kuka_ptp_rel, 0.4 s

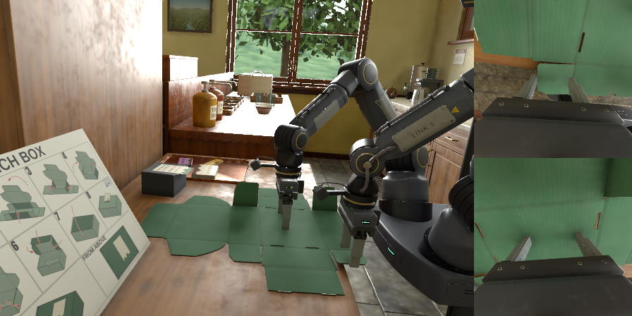R joints -35 51 -5 82 -15 59 40, 478 40 15, 0 0 -100, 0 -100 0, 91. L joints 6 12 6 124 -24 47 17, 349 229 24, 0 -7 -100, 0 -100 7, 63. Torso joints 395. Base. Camera 604 945 419, 1 -97 -26, -100 -3 5

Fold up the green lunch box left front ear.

L: PTP_REL {A1 -0.64, A2 -3.64, A3 1.73, A4 -2.28, A5 5.17, A6 5.69, A7 -2.65}
L: GRIP(62.0)
